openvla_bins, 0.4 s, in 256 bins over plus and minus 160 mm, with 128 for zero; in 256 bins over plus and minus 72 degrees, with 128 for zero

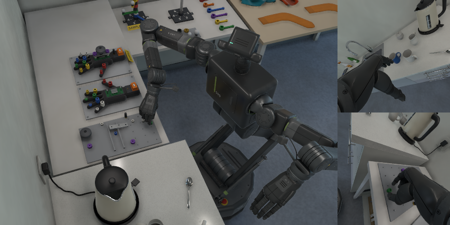R -86 37 1705, -5 66 75, -33 70 -64, 14, tips 15 27 124, 15 67 126, 7 44 74, -10 40 66, -21 39 59. L 319 283 1132, -4 62 79, 83 -42 37, 96, tips 15 12 123, 21 -106 124, 4 -106 125, -13 -107 122, -28 -104 102. Base. Camera 2250, 4 -62 -78

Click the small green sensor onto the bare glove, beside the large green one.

127 128 129 128 128 128 36 128 128 128 128 128 128 128 128 128 128 128 128 128 128 128 128 128 128 128 128 128 255 128 128 128 128 128 128 128 128 128 128 128 128 128 128 128 128 128 128
